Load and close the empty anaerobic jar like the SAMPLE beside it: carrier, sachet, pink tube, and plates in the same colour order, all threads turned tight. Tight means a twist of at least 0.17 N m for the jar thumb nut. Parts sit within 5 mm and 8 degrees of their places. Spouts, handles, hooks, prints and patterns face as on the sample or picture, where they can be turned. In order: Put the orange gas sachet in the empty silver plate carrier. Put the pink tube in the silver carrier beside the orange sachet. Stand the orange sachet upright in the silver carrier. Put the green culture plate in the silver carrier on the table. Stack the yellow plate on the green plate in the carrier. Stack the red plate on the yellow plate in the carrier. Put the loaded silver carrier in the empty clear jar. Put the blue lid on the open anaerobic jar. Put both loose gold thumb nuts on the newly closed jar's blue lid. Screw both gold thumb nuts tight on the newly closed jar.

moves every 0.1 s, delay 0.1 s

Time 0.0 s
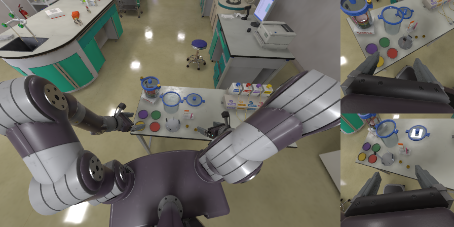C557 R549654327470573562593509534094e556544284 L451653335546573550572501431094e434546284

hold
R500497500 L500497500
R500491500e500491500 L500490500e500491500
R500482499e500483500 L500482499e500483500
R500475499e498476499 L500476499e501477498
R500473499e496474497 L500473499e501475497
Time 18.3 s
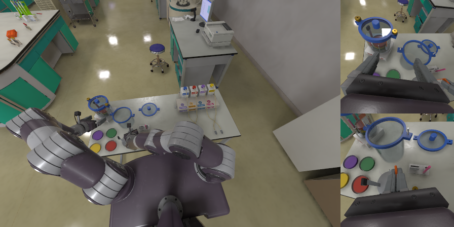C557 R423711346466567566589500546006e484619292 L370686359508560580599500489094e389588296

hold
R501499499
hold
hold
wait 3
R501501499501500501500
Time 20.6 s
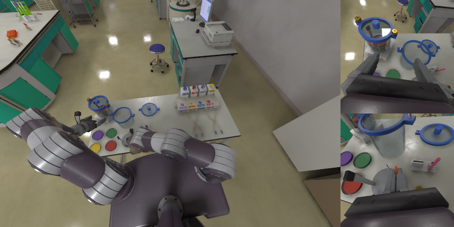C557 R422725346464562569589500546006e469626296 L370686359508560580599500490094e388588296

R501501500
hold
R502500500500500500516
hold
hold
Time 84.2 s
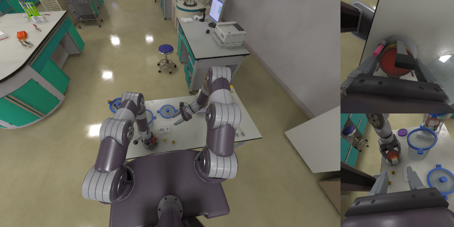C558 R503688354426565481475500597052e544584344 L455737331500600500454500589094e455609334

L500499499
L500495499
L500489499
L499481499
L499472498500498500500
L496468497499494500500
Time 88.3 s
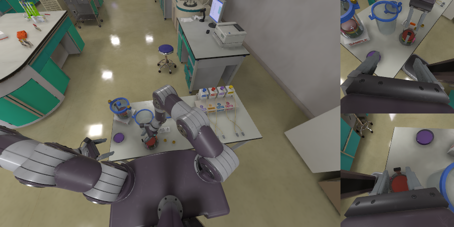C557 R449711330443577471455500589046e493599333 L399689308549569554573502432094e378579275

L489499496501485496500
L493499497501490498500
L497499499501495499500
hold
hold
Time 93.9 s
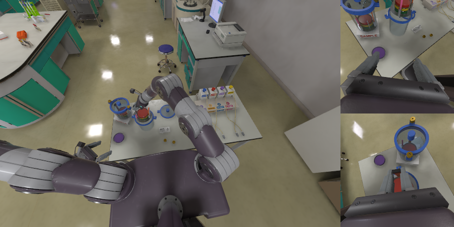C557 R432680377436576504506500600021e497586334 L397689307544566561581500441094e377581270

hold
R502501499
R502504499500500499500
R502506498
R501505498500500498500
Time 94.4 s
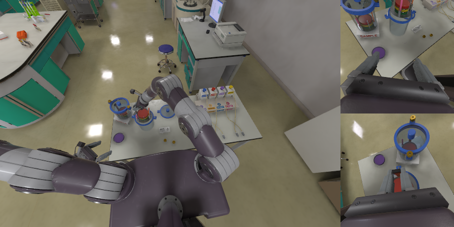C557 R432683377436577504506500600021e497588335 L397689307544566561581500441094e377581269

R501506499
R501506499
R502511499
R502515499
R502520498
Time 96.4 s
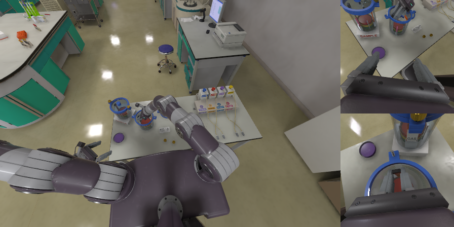C557 R431717377437577504506500600021e494620338 L397689307544566561581500441094e376581270

R501498499500500500500
hold
hold
hold
R501499499500500500510
R501499499500500500508
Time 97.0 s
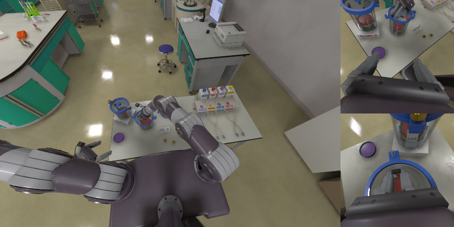C557 R431717377437577504506500600031e494620337 L397689307544566561581500441094e377581270

R502499499
R503495499
R504490498
R506480498500501499500
R507472498
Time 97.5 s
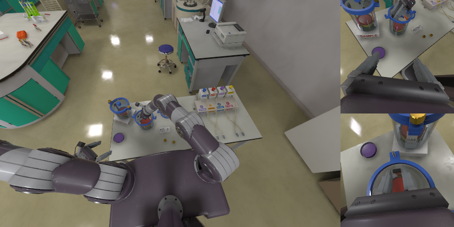C557 R432714377437578504507500600029e495615338 L397689307544566561581500441094e377581270

R506470499500502499500
R506476500499504498500
R510482504499508496500
R517488508499513494500
R526492512499518493500
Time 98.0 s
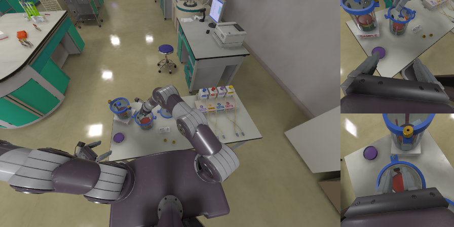C557 R438702380444582512522500598029e495601337 L397689307544566561581500441094e377581270

R532494515499522492500
R536496518500525492500
R538497519501527493529
R539498519503528494500
R539499520504528495500
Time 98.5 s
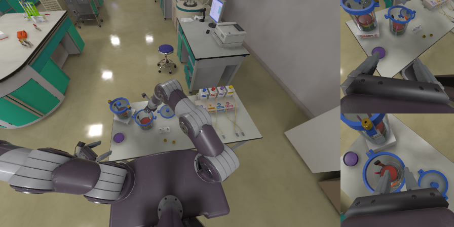C557 R454701389462586533559496581058e498594336 L397689307544566561581500441094e376581270

R539500519505527497500
R538500517507526499500
R538500517508525500500
R538501518509526501500
R537505519511526502500
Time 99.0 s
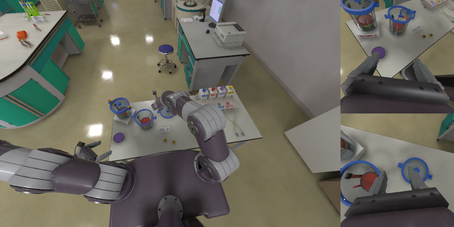C557 R475701400486581557591488540058e508604325 L396689307544566561581500441094e376581270

R537510519513526504500 L501499500
R534518517514524506500e513549483 Le499500500
R530527515515522507500e505545494 Le498500500
R523536512515517507500
R514542508513513507500
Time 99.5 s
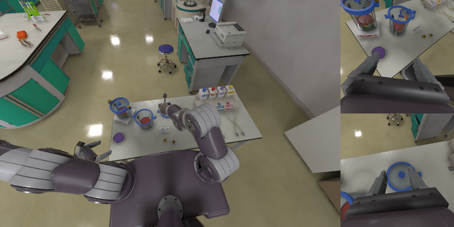C557 R489712408502567575600493503058e513627320 L396688307544567561581500441094e376580270

R508542503510508505500
R504536500507505504500e494535505 Le499501500
R502526498505503503500e495524504 Le498501500
R500516498e496516502 Le498501500
R500508498502500501500e498510501 Le498500500
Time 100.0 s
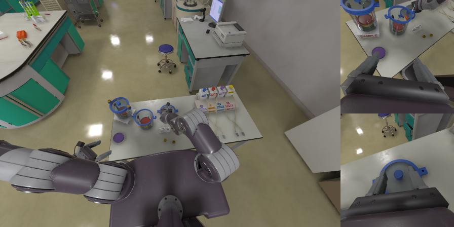C557 R491729409506558581600499493058e510643322 L396688307544566561581500441094e376580270

R501503499e499504500
hold
hold
hold
R501503502
R502507505
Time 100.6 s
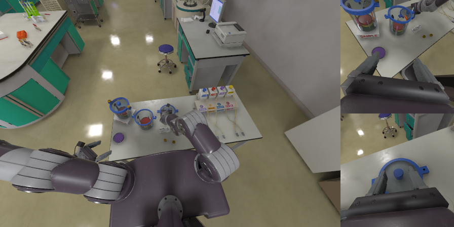C557 R491730409506557582600500493058e510645322 L396688307544566561581500441094e375580270

R502512507e498512508 Le499500500
R502515509500501501500e497514510 Le498500500
R502514507e498514508 Le498500501
R502510505e499511505 Le498500500
R501505502e500506503
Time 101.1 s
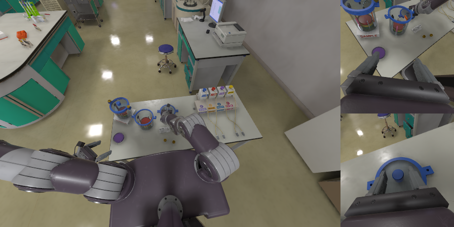C557 R491737413506558582600500492058e510651326 L396688307544567560581500441094e375580270

R501502500e500502502
Re500499501
hold
hold
R501499499500500500467
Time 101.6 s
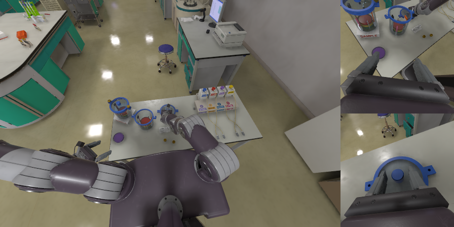C557 R492738413506558582600500492058e510651327 L396688307544566561581500441094e375580270

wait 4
R501499500500500500493
hold
hold
R501499499
R501498499
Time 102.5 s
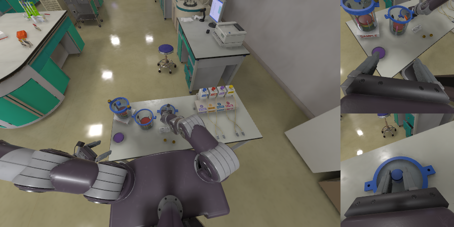C557 R491738413506558581600500492031e509651327 L396688307544566561581500441094e375580270

R501493499
R501485499
R501473500
R501463499501500500500
R501453499
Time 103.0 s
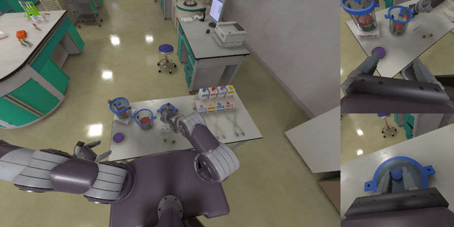C558 R492729413506558581600500493031e509641327 L396688307544566561581500441094e375580270

R501447499
R499443499501501500500
R496444496500502500500
R489448491500502500500
R481455485501502500500
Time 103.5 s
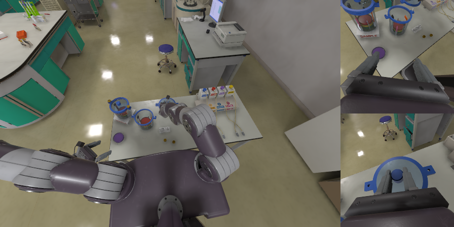C558 R490704411507558581600500491031e507615326 L396688307544566561581500441094e375580270

R471466477501502500500
R463475472501502500500
R459486469500502500500
R457493469500502500500
R457498467500502500500
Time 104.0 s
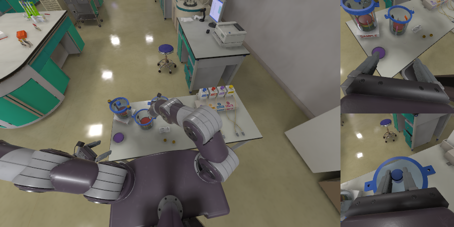C557 R473691399510558581599500488031e495605318 L396688307544566561581500441094e375580270

R457499467501502500500
R459500468500502500500
R461501469500502500500
R467502474
R475505480
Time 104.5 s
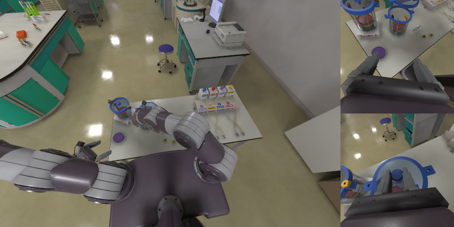C557 R451692383514558581599500483031e482609309 L397688307544566561581500441094e375580270

R485505488500500501500
R493505494
hold
R501500499501500500500
hold
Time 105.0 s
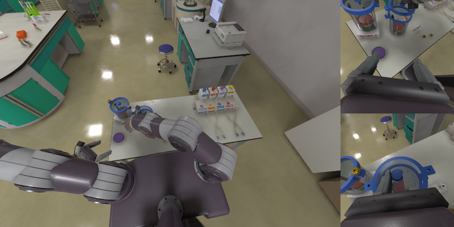C557 R445695379514558580599500483031e479613307 L397688307544566560581500441094e375580270

hold
hold
R501499499
R501501499500501500500
R500503499
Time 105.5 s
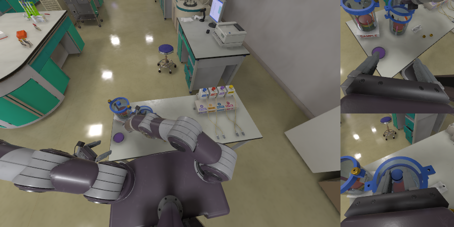C557 R445696379515558580598500482031e479614307 L397688307544566561581500441094e375580270

R500504499
R500504499500501500500
R500504498
R500504498
R501504499
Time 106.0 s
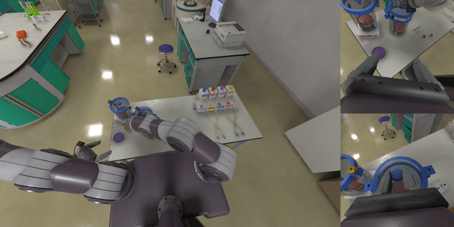C557 R444699379516558580598500481031e478617307 L397688307544566561581500441094e375580270

R501504499
R502504499
R501504499
R502504499
R501504498
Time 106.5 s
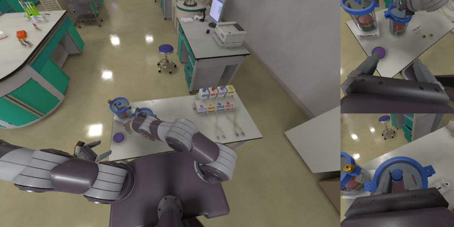C557 R444702379516558580598500481031e478620307 L397688307544566561581500441094e375580270

R501503499
R501503499
R501502499
hold
R502499498
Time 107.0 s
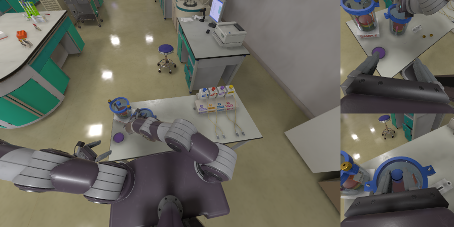C557 R444704379515558580598500481031e478622307 L397688307544566561581500441094e375580270

hold
R502500499500500499517
hold
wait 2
R501498499
R501492497
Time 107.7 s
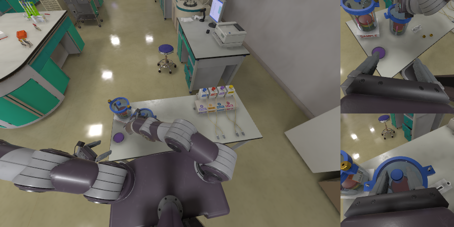C557 R444704379516558580598499481048e478623307 L397688307544566561581500441094e375580270

R501485494
R500478492
R500474492500499500500
R502478494499499499500
R506486495498498497500
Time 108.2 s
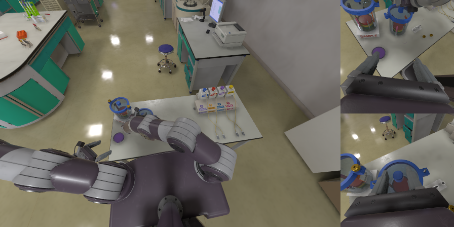C557 R444694376515558580598499482048e478612306 L397688307544566561581500441094e375580271

R514493495495495493500
R523496494492492489500 L502499500
R533497491490488486500 L506501500498503500500
R540498488488484484500 L512503501496506500500
R544499486486482482500 L521506503494511500500
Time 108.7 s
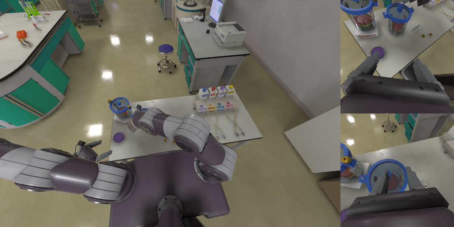C557 R458692371513568573597475506048e484599307 L400689308548568555577498437094e376580273

R545500486486481482500 L529508505493516500500
R545501486486481483500 L534511506491522501500
R545502486486480483500 L537512507490525502500
R545501486486479484500 L537513507490526503500
R546501486486478485497 L536512506490527505500
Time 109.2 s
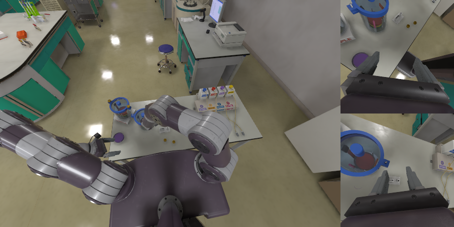C557 R478693365511579560579456543048e496585309 L416695311561576524550488414094e383581294

R545501485487478486500 L535512506492527506500
R546501485487477487500 L534512506493527507500
R545500485487477488500 L533512506494527508500
R545500485487476488500 L532511507496526509500
R545500485487475489500 L532512508498526510500
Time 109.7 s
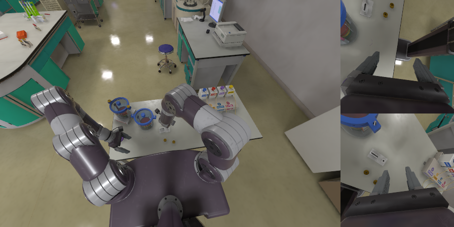C557 R503694356508590543537457583045e509576313 L434702314550585482501479402094e404583319

R544501485487475490500 L533512509499527510500
R544501485488475492500 L534513510500527510500
R544500485488475493500 L534513512502526510460
R545500485488474493500 L536513513504526510460
R544501485488474494500 L538514515506526510460
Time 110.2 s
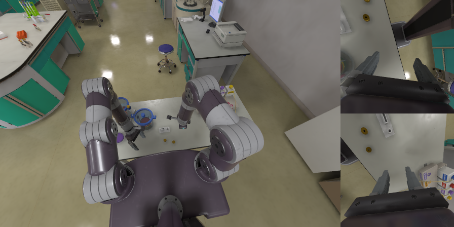C558 R523694350505596527494473596045e525571317 L449709320523592467463477410064e436587332

R542505486489473495500 L540517517509525509482
R541510486489473496500 L542521518511524507500
R538518487489473497500 L543525519512523505500
R534527488490474498500 L543529519513520503500
R525539490491477499500 L541532518514516501500
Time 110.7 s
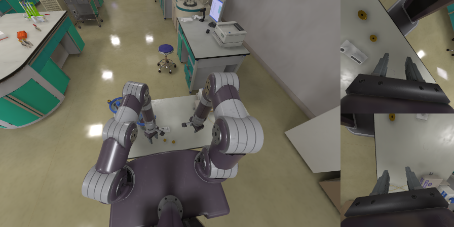C557 R545703343501600508443494582045e541576324 L473723330498598483429486431046e468595332

R517547492492481500500 L537533517514513499500
R508545495495486500500 L530530514511510498500
R502537497497491500500 L522525511509507497500
R499525498499495499500 L514518507506504497500
R499515499500497499500 L507511503504502498500
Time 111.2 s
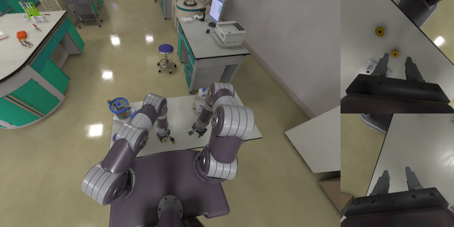C558 R548722341500600500429500570045e546595333 L485736335499600498419498441046e481609328

R499506499 L503504501
hold
L499499500
hold
hold
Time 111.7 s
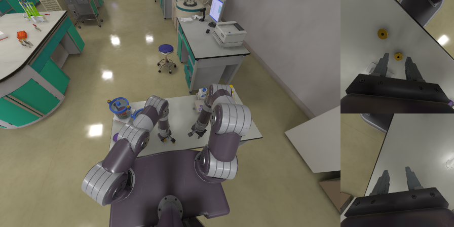C558 R548724341501600500428500569045e547597334 L486737336500600499419500441046e482610328

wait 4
R499499499 L498500499
R498499499 L497500499
hold
R498499499
hold
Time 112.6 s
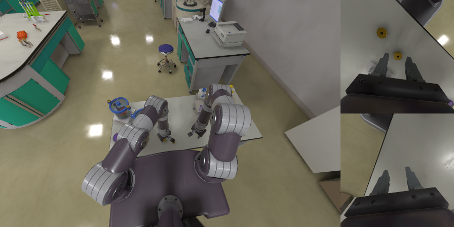C558 R548724341501600500428500569045e546597333 L486737336500600499419499441046e481610328

hold
L499505498
L498510497501500500500
L498513497
L499512498e498513496
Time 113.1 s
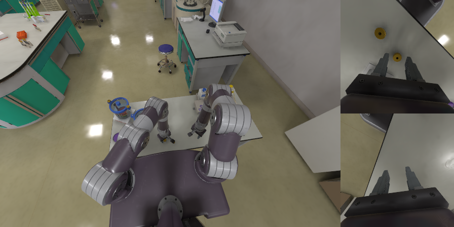C558 R548724341501600500428500569045e546597334 L485741335500600500419500441046e481614328

L500508499e499509497
Le498504497
hold
hold
hold
L499500499500500500475
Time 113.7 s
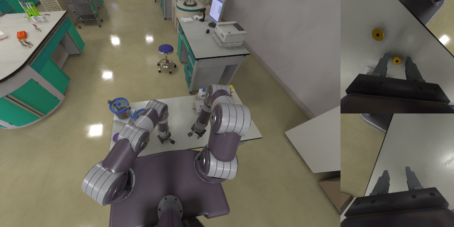C558 R548724341501600500428500569045e546597334 L486744335500600500419500441046e481617328

hold
L499499499
hold
hold
L500499499500500500496
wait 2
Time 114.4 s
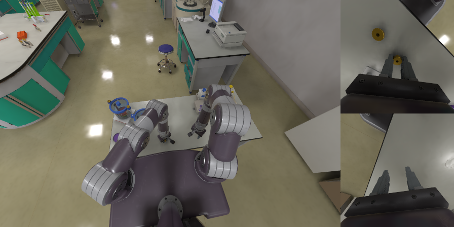C558 R548724341501600500428500569045e546597334 L486744335500600500419500441024e481617328

hold
L499493499
L498485499
L497475500
L495465501
L491456503
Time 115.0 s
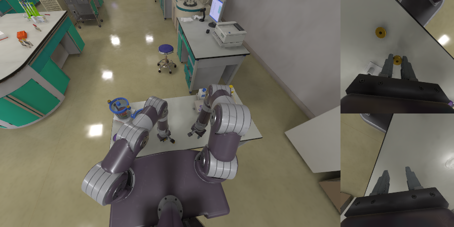C558 R548724341501600500428500569045e546597333 L484732336500600500419500441024e480607328

R498499498 L488450504
R494498498 L485448506
R488498497 L481448508
R478498495 L474453513500499500500
R469498494500500501500 L469458518
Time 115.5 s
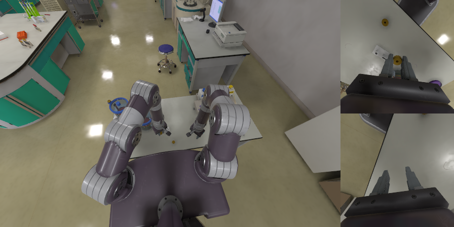C558 R543724340501600500428501569045e541597333 L476708341501600501419501441024e470583326

R460500493 L462467522
R454503491 L457475524
R451508491 L453484527500500501500
R452513492 L452490528
R455518493 L451494529
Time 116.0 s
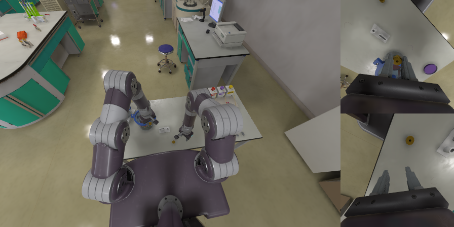C557 R521727336501600500428500569045e522601328 L456697354501600500419501441024e452575327

R459520493 L452495529
R466518494 L452496528
R474515495 L452498528
R483510497 L453503528
R490506498 L456507527
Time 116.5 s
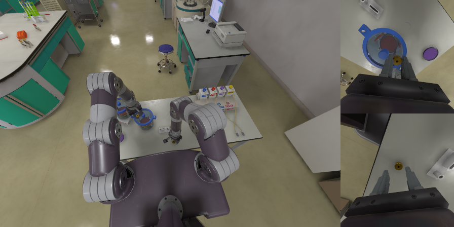C558 R505737333500600500428500569045e509610325 L429697371501600500419501441024e436581330

R495502500 L464510522
L473511516
L482509511
L490506506
L496503502
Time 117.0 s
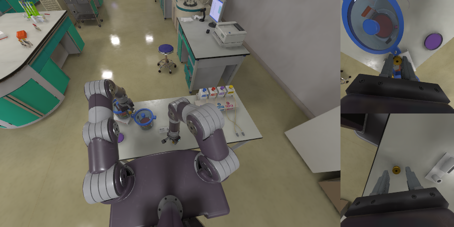C558 R504737333500600500428500569045e508610325 L419701377501600500419501441024e428591332

L499500500500500501500
hold
L501499499
hold
hold
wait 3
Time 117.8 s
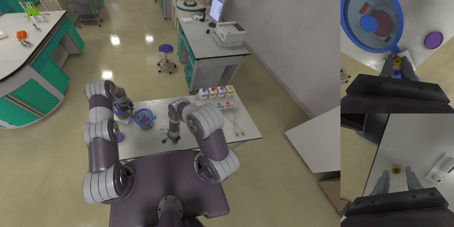C558 R503737333500600500428500569045e508610325 L418702378500600500419500441024e428592332

R502500499 L503498499
hold
hold
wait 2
R502505499500501500500
R503511498500501499500
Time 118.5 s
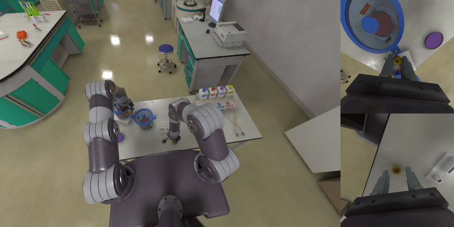C558 R504737333500600500428500569045e509611325 L419701378500600500419500441024e429591332

R503514498
R501513499
R501509499
hold
hold
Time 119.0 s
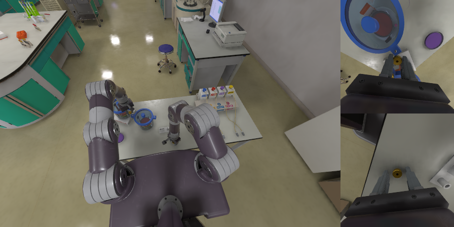C558 R505744333501600500429501570045e508617325 L419701378500600500419500441024e429591332

R500499500
hold
R501499499500500500475
R501499499
hold
